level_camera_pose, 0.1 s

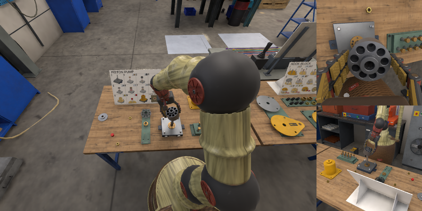R 93 679 467, 33 95 1, 94 -33 3, 83. Base. Camera 1734, 0 79 61, 100 0 0
R523670367533595501594467503083 B500500500

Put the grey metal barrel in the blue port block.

R525670367521598500598479504073
